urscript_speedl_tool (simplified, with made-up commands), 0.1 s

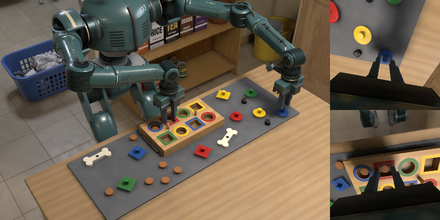R -1 1013 1148, 0 100 1, 76 -1 65, 34. L 440 1014 1215, 0 100 0, 82 0 57, 27. Base. Camera 1073, -1 65 76, 100 2 0

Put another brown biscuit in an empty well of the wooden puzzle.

right: speedl(in_tool([0.025, -0.098, -0.090, 0.00, 0.01, -0.40]), a=5)
right: rq_move(164)
left: speedl(in_tool([0.000, 0.000, 0.000, 0.00, 0.00, 0.00]), a=5)
left: rq_move(194)
set_base([0.000, 0.000, 0.00])
